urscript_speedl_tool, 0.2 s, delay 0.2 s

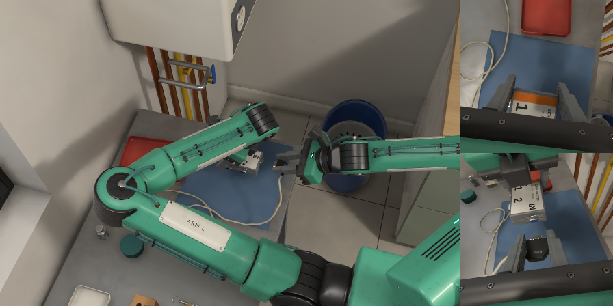R 61 1210 725, -82 51 26, 30 0 95, 30. L -80 1216 760, -44 89 15, 31 0 95, 60. Camera 2238, -5 85 53, 100 6 0

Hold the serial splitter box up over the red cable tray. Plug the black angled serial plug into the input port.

speedl(in_tool([0.000, 0.000, 0.000, 0.00, 0.00, 0.00]), a=5) # right
rq_move(255) # right
speedl(in_tool([0.000, 0.000, 0.000, 0.00, 0.00, 0.00]), a=5) # left
rq_move(138) # left
